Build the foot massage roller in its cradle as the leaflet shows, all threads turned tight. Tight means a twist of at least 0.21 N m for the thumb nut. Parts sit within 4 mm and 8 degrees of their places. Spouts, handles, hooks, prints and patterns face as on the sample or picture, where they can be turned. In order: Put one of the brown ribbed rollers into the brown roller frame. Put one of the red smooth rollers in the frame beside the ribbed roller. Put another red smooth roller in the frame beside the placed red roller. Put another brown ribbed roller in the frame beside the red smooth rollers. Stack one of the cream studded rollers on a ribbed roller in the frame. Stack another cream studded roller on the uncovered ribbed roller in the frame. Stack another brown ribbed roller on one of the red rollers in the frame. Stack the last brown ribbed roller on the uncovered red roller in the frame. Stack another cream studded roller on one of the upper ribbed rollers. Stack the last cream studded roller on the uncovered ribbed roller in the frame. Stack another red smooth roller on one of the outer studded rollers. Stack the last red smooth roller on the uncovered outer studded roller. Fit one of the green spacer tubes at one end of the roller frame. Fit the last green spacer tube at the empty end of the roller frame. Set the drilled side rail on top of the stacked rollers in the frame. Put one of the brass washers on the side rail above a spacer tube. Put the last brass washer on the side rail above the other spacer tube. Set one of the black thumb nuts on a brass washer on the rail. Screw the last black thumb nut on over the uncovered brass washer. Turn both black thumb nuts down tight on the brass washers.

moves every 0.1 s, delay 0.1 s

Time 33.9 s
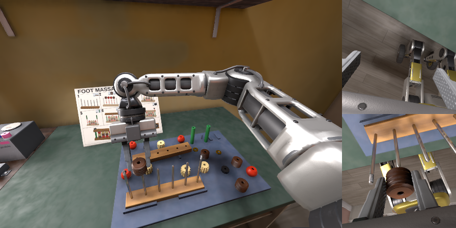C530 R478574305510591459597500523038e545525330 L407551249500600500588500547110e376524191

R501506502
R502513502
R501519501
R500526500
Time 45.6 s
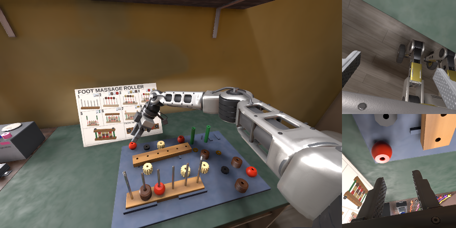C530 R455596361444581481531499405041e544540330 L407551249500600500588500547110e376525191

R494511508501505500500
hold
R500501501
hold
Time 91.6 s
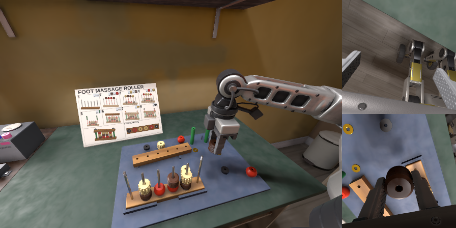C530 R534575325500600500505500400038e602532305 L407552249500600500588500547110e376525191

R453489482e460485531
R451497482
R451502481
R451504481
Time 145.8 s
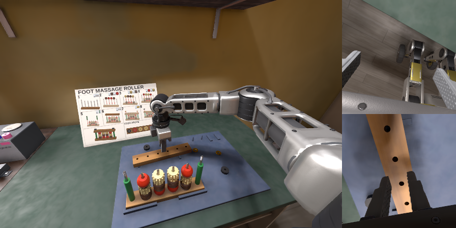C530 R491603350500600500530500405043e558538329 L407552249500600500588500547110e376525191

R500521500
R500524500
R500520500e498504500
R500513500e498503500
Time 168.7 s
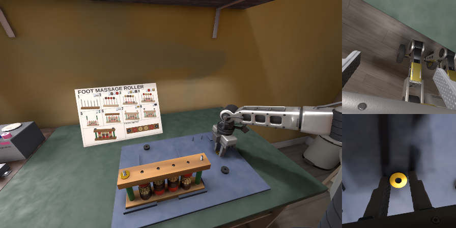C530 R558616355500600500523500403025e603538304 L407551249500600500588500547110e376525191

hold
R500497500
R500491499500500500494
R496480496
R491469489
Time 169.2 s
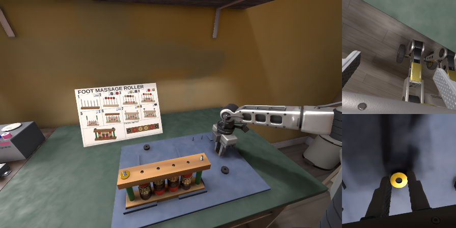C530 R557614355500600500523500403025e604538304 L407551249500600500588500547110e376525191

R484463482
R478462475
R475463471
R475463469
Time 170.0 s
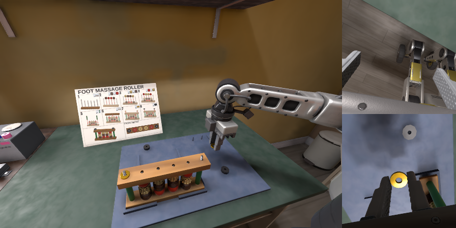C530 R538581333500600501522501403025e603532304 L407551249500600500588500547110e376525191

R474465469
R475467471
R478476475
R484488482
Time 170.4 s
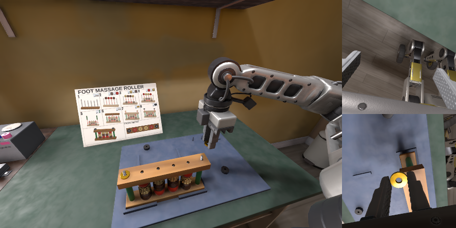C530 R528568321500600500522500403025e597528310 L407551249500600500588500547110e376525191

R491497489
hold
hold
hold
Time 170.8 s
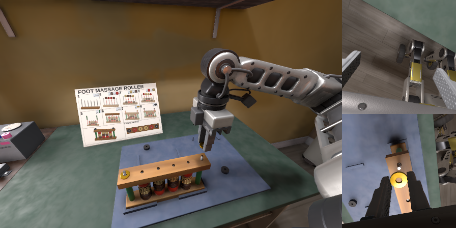C530 R524564316500600500522500403025e594526313 L407551249500600500588500547110e376525191

R500507500
R500513500
R501518500
R501520500
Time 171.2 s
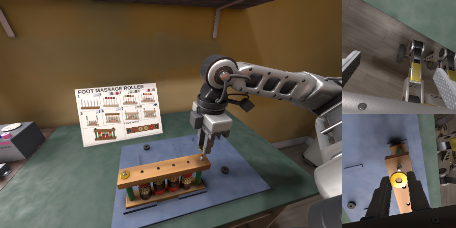C530 R524568316500600500522500403025e594527313 L407551249500600500588500547110e376525191

R500515500
R499508500
R500503500
hold
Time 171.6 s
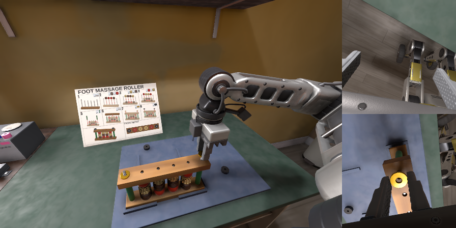C530 R524574316500600500522500403025e595530312 L407551249500600500588500547110e376525191

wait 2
R500501500
R500504500
R500505500
R500505500
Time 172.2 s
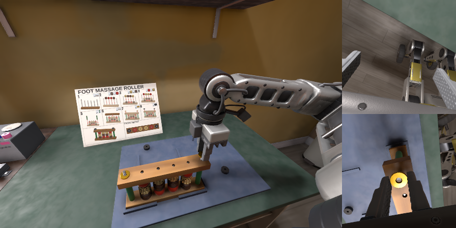C530 R524575316500600500522500403025e595530312 L407551249500600500588500547110e376525191

R500505500
R500505500
R500505500
R500505500
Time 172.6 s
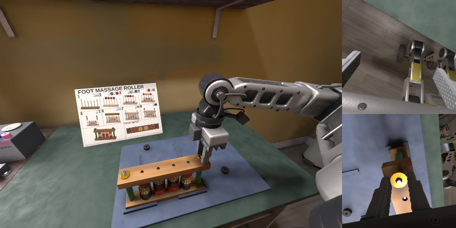C530 R524577316500600500522500403025e595531312 L407551249500600500588500547110e376525191

R500505500
R500505500
R500504500
R500503500
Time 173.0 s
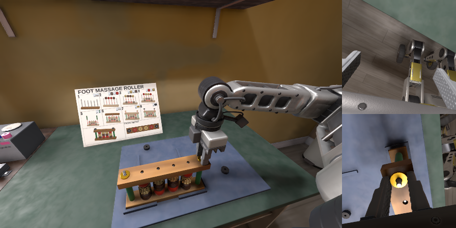C530 R524579316500600500522500403025e595531312 L407551249500600500588500547110e376525191

hold
hold
R500500500
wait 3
R500500500500500500510
R500500500500500500508
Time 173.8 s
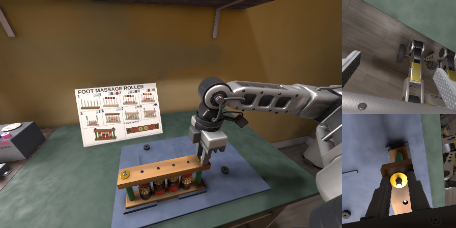C530 R524579316500600500522500403030e595531312 L407551249500600500588500547110e376525191

hold
hold
R500498501
R498491501500499500500
R493486505500497500500
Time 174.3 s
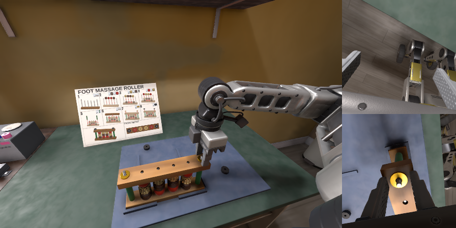C530 R524579316500600500522500403033e595531312 L407551249500600500588500547110e376525191

R484484513500493500500
R475490522500488500500
R467504528500485500500
R463516531500483500500
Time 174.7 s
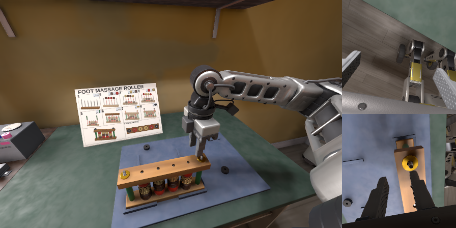C530 R517573322500600500533500405033e588529317 L407551249500600500588500547110e376525191

R463521532500483500500
R463523531500483500500e463505516
R463524531501483501500e463505513
R464524532501483501500
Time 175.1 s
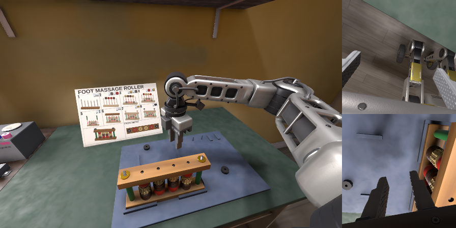C530 R501581335501600499555499417033e572532326 L407552249500600500588500547110e376525191

R464524532501483500500
R463523531501483500500
R463524531501483501500
R464524531501484501500
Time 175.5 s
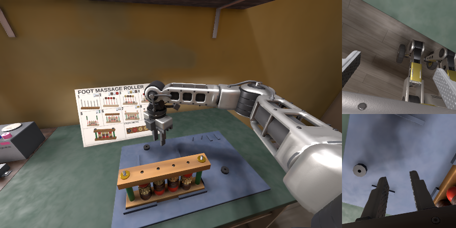C530 R486591349501600499574499433033e555535330 L407552249500600500588500547110e376525191

R467526529501485500500
R473525524500487500500
R483520515500492501500
R492513508501496501500
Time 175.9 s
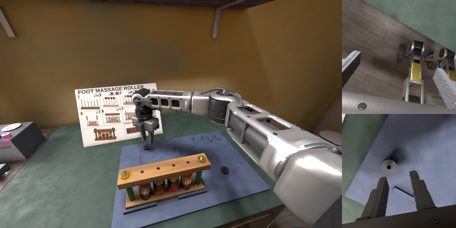C530 R472602361501600499587499451033e536541329 L407552249500600500588500547110e376525191

R498507504
hold
hold
R500500500
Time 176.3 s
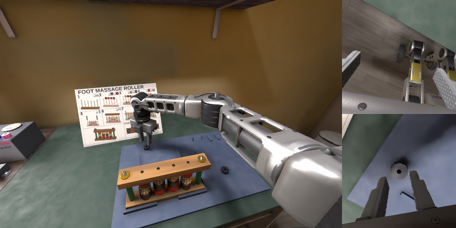C530 R470605363500600500589500455033e532542328 L407552249500600500588500547110e376525191

R500502500500500500508
R500507500
R500513500
R499519500
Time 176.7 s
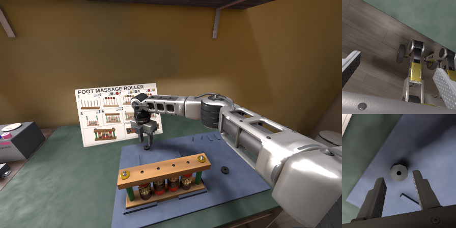C530 R470608363500600500589500455041e532544328 L407552249500600500588500547110e376525191

R500521500
R500516500
R500509500
R500503500
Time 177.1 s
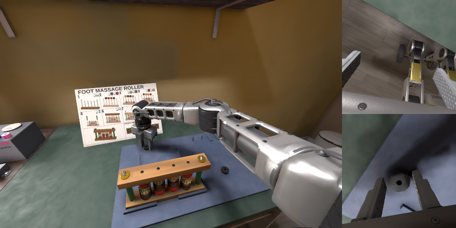C530 R470615363500600500589500455041e531547327 L407552249500600500588500547110e376525191

R500501500
hold
hold
R500500500500500500482
hold
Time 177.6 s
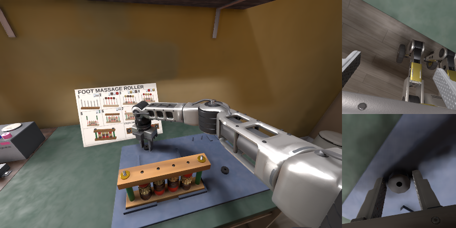C530 R470615363500600500589500455041e531547327 L407552249500600500588500547110e376525191

hold
hold
R500497499500500500493
R500491499500500500504
R500482495
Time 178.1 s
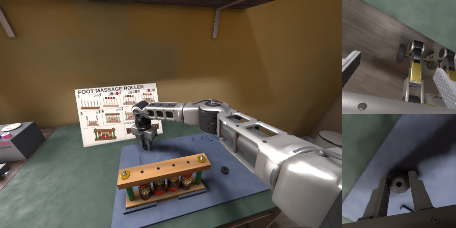C530 R470614363500600500589500455030e531547327 L407552249500600500588500547110e376525191

R499472487500499500500
R499465477500498500500
R499464468500497500500
R500466463499497500500
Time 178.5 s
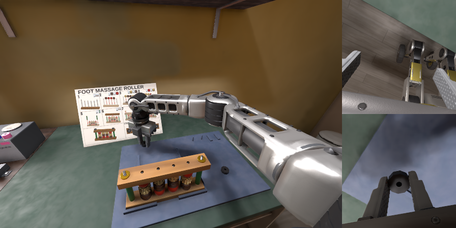C530 R469602356500600501590500456030e535542329 L407552249500600500588500547110e376525191

R499467461499497499500
R499467460499496499500
R499467459500496500500
R499467460500497500500
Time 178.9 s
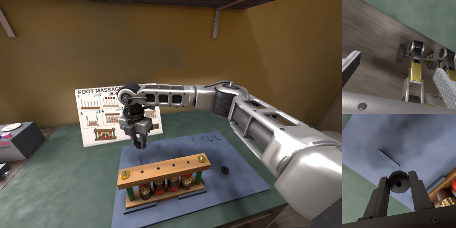C530 R469585336500600501593500462030e541533330 L407552249500600500588500547110e376525191

R499467460499497500500
R498467460499497500500e495480498
R499468460499497500500
R499468461500496500500
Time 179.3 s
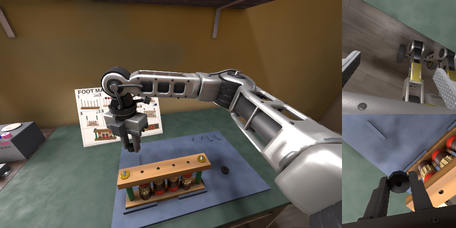C530 R468571319500600500594500466030e539525329 L407551249500600500588500547110e376525191

R499470462500496500500
R499477466499497499500
R499489476499498499500
R499497485
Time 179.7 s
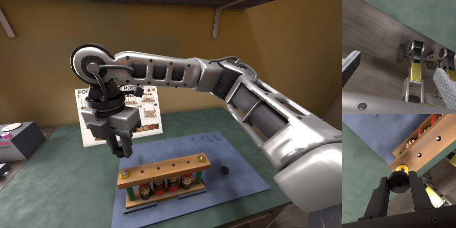C530 R468561306500600500596500470030e535520328 L407551249500600500588500547110e376525191

hold
R500501498
hold
hold
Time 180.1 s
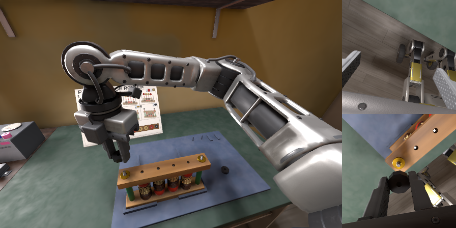C530 R468561303500600500596500471030e534519328 L407551249500600500588500547110e376525191

R500508501
R500516501
R500523500
R500525500
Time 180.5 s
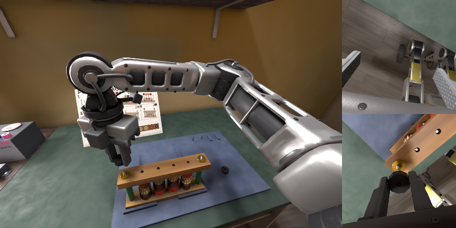C530 R467566303500600500596500471030e534521328 L407551249500600500588500547110e376525191

R500520500
R500511500
R500504500
hold
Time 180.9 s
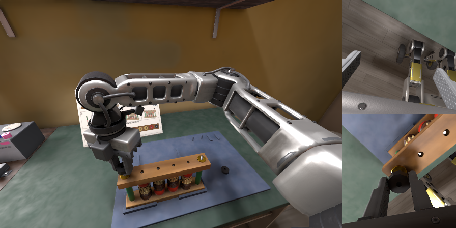C530 R467573303500600500596500471030e534526329 L407551249500600500588500547110e376525191

hold
R500500500
R500502500
R500505500
R501506500
R501505500
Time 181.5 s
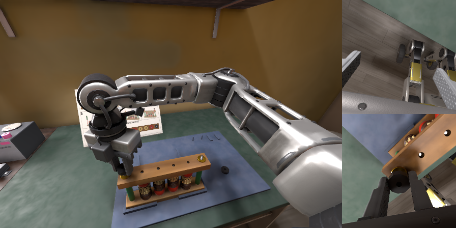C530 R467574303500600500596500471030e534526329 L407551249500600500588500547110e376525191

R500505500
R500505500
hold
R500502500
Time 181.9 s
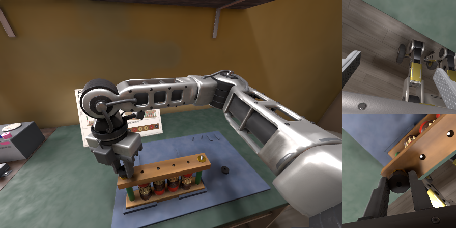C530 R468576303500600500596500471030e535527329 L407551249500600500588500547110e376525191

hold
hold
R500500500
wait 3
R500500500500500500510
R500500500500500500509
hold
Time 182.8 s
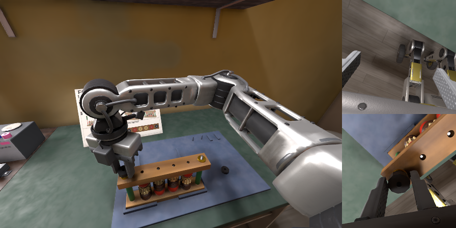C530 R468576303500600500596500471040e535527329 L407551249500600500588500547110e376525191

hold
R501497500 L500500500500492500500
R502491501 L500500500500471500500
R509485503500499500500 L500500500500453500500
R522484507500497500500 L500500500500446500500
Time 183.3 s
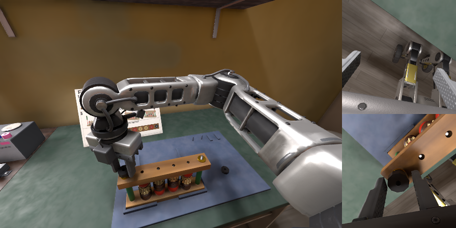C530 R468575303500600500596500471039e535527329 L407551249500600500577500563110e376525191

R536487511500496500500 L500500500500445500500
R546494515500495500500 L501500500500445500500e501496498
R551500517500494500500 L500500500500445500500
R553502516500494500500 L500500500500445500500
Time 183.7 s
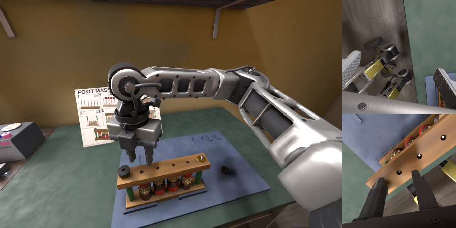C530 R482570308500600500597500476039e550526330 L407552249500600500507500600110e376524190

R553502516500494499500 L500500500500445500500
R552502517500494499500 L500499500500445500500
R552502517500494499500 L500500500500446500500e501497498
R553503517500494499500 L500500500500446500500
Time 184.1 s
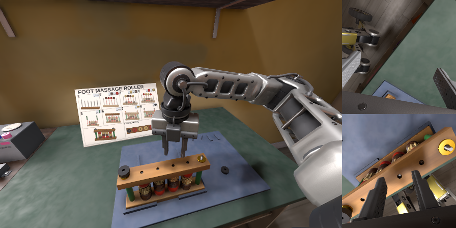C530 R508571316500600500599500486039e581530321 L407551249500600500425500566110e376523190

R552504516500494500500 L500500500500445500500
R551508516500494500500 L500500500500445500500
R548516516500494499500 L500500500500445500500
R543527514500495499500 L500500500500445500500e502494498
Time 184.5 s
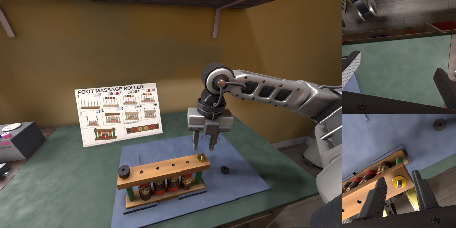C530 R530573323499600500600501495039e602533306 L407551249500600500401500490110e376523189

R538536512500496500500 L500500500500446500500
R535541511500496500500 L500500500500446500500
R531543510501496499500 L500500500499445500500
R527543509501497499500 L500500500499445500500
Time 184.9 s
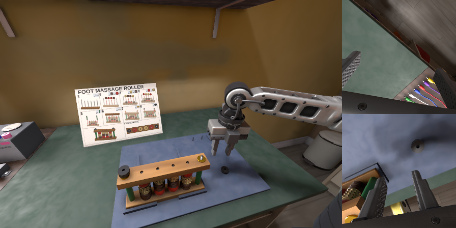C530 R545587327499600499600501501039e610534295 L407551249500600501431501427110e377521189

R522538507500498500500 L500500500500445500500
R514528504 L500500500500445500500
R507517502500499500500 L500500500500454500500
L500500500500475500500
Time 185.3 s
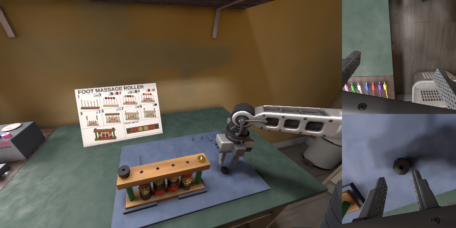C530 R554603330500600500600500505039e613534290 L407551249500600500507500400110e377521189

hold
R500500500
hold
R500502500500500500503
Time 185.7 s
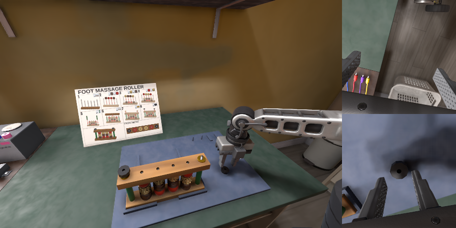C530 R555605330500600500600500505039e613534290 L407551249500600500529500404110e377521189

R500506500
R500513500
R500519500
R500520501
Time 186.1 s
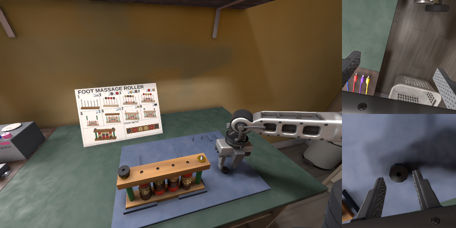C530 R555609330500600500600500505042e612534291 L407551249500600500528500404110e377521189

R500516500
R500510500
hold
hold
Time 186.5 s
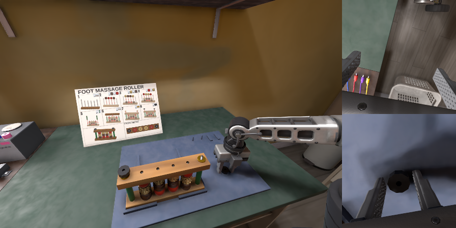C530 R555615330500600500600500505042e611535292 L407551249500600500528500404110e377521189

hold
R499500500500500500482 L500500500500500500460
L500500500500500500460
R500500500 L500500500500500500460
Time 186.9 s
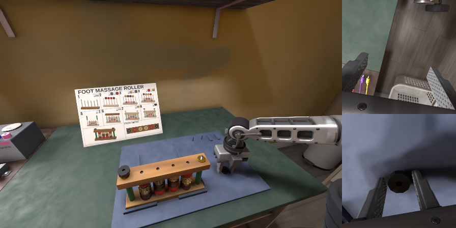C530 R555615330500600500600500505031e611535293 L407551249500600500528500404074e377521189

L500500500500500500474
hold
R500500500501500500492
R500497500 L502500502
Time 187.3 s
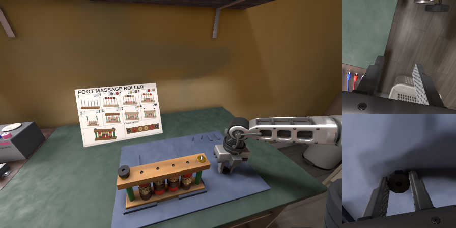C530 R555615330500600500600500505031e611535293 L407551249500600500528500404044e377521189

R500491500500500500500 L506501506e500493505
R497481499499499500500 L513503512500502500500
R491468496499497500500 L523505521500503500500
R485458493500495500500 L531507528500503500500
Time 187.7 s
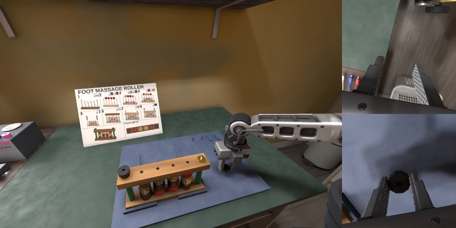C530 R554609330500600500600500506030e612535292 L412552253500600500527500404044e377519192

R479454490500493500500 L536508532500503500500
R475453488500492500500 L538508534500503500500
R472453487499491500500 L538508535500503500500e512482551
R471453487499491500500 L538508535501504499500e516484549
